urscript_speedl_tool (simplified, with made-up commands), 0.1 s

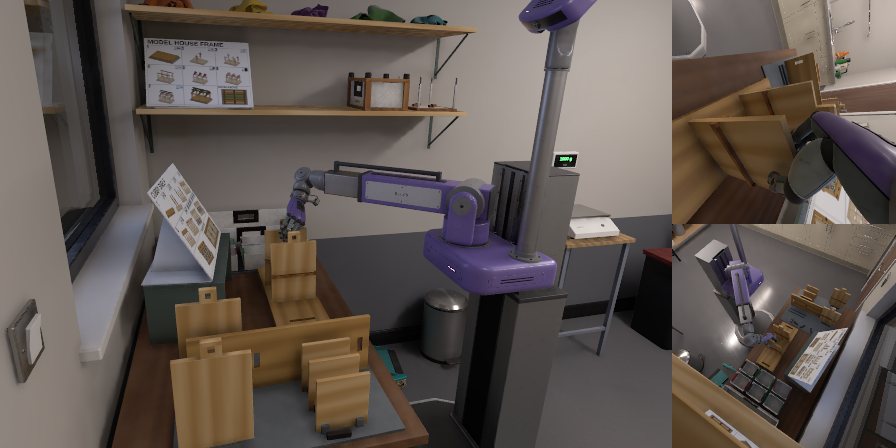R -160 544 1500, -54 83 -12, 36 10 -93, 30, tips 15 25 122, 21 69 124, 4 70 123, -13 70 120, -28 71 108. Base. Camera 757, 1 31 95, 100 -3 0

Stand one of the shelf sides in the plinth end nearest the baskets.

speedl(in_tool([-0.036, -0.010, -0.061, 0.00, 0.00, 0.00]), a=5)
rq_move(174)
set_thumb([0.000, 0.000, 0.000])
set_index([0.000, 0.000, 0.000])
set_middle([0.000, 0.000, 0.000])
set_ring([0.000, 0.000, 0.000])
set_little([0.000, 0.000, 0.000])
set_base([0.000, 0.000, 0.00])
